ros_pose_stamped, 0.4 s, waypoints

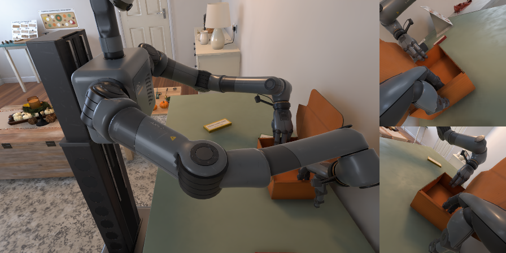R 646 -209 854, -2 4 -100, -8 100 5, 73, tips 17 2 124, 28 91 125, 6 92 124, -13 40 67. L 619 58 833, 0 -1 -100, -1 100 -1, 5, tips 17 -36 123, 24 -58 124, 6 -57 124, -14 -43 56. Base. Camera 344 -709 1406, -8 84 -53, 100 6 -6
right_pose: {position: {x: 0.6463, y: -0.2093, z: 0.8544}, orientation: {x: 0.038, y: -0.999, z: -0.022, w: 0.008}}
right_gripper: {position: 0.0731}
right_thumb: {thumb_x: 0.0171, thumb_y: 0.0017, thumb_z: 0.1237}
right_index: {index_x: 0.0276, index_y: 0.0912, index_z: 0.1251}
right_middle: {middle_x: 0.0056, middle_y: 0.0915, middle_z: 0.1244}
right_ring: {ring_x: -0.0131, ring_y: 0.0402, ring_z: 0.0665}
left_pose: {position: {x: 0.6187, y: 0.0579, z: 0.8334}, orientation: {x: -0.006, y: 1.000, z: -0.003, w: 0.000}}
left_gripper: {position: 0.0047}
left_thumb: {thumb_x: 0.0168, thumb_y: -0.0364, thumb_z: 0.1235}
left_index: {index_x: 0.0245, index_y: -0.0579, index_z: 0.1244}
left_middle: {middle_x: 0.0056, middle_y: -0.0573, middle_z: 0.1239}
left_ring: {ring_x: -0.0136, ring_y: -0.0429, ring_z: 0.0563}
base: {forward: 0.0000, left: 0.0000, turn_left: 0.000}

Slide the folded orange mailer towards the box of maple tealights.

right_pose: {position: {x: 0.6433, y: -0.2093, z: 0.8566}, orientation: {x: 0.039, y: -0.999, z: -0.022, w: 0.005}}
right_gripper: {position: 0.0716}
right_thumb: {thumb_x: 0.0172, thumb_y: 0.0018, thumb_z: 0.1238}
right_index: {index_x: 0.0276, index_y: 0.0891, index_z: 0.1245}
right_middle: {middle_x: 0.0056, middle_y: 0.0909, middle_z: 0.1244}
right_ring: {ring_x: -0.0133, ring_y: 0.0407, ring_z: 0.0671}
left_pose: {position: {x: 0.6159, y: 0.0583, z: 0.8353}, orientation: {x: -0.007, y: 1.000, z: -0.003, w: 0.003}}
left_gripper: {position: 0.0000}
left_thumb: {thumb_x: 0.0185, thumb_y: -0.0490, thumb_z: 0.1192}
left_index: {index_x: 0.0245, index_y: -0.0527, index_z: 0.1219}
left_middle: {middle_x: 0.0056, middle_y: -0.0467, middle_z: 0.1184}
left_ring: {ring_x: -0.0135, ring_y: -0.0429, ring_z: 0.0562}
base: {forward: 0.0044, left: 0.0000, turn_left: -0.001}
